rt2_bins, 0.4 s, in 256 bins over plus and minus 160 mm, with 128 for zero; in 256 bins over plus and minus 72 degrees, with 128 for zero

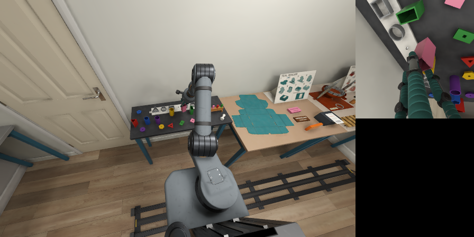R 730 -8 153, 43 16 -89, -83 -32 -46, 40. Base. Head -9 52. Camera 14 158 883, 61 -10 -79, -16 -99 0

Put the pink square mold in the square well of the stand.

0 173 77 144 129 128 111 194 128 128 128 128 128
